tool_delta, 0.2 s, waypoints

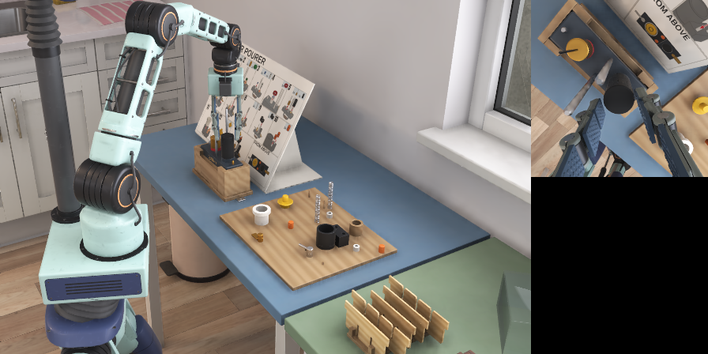R -103 822 1785, 0 100 1, 100 0 2, 42. Base. Camera 1001, 0 48 88, 100 -1 0

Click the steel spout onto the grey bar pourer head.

R491505470500500498500
